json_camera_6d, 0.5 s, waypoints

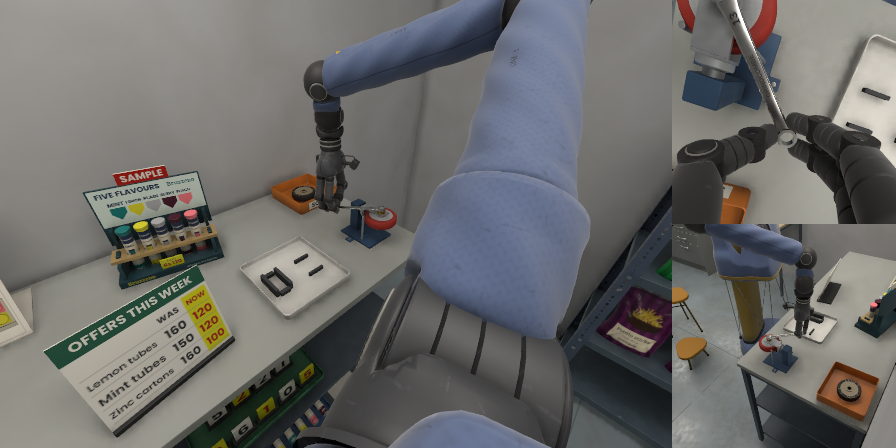R -7 -60 889, 4 85 52, -52 47 -72, 7, tips 0 -16 175, 15 11 178, -15 15 178. Base. Head -62 34. Camera 581, 0 -83 -56
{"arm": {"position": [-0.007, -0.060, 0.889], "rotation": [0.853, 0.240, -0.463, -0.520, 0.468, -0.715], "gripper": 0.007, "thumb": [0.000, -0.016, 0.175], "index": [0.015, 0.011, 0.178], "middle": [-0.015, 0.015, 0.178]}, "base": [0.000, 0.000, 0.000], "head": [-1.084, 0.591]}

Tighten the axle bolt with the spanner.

{"arm": {"position": [0.025, -0.107, 0.957], "rotation": [0.424, 0.463, -0.778, -0.906, 0.228, -0.357], "gripper": 0.000, "thumb": [0.000, 0.002, 0.167], "index": [0.015, -0.006, 0.170], "middle": [-0.015, -0.002, 0.171]}, "base": [0.000, 0.000, 0.000], "head": [-1.083, 0.591]}
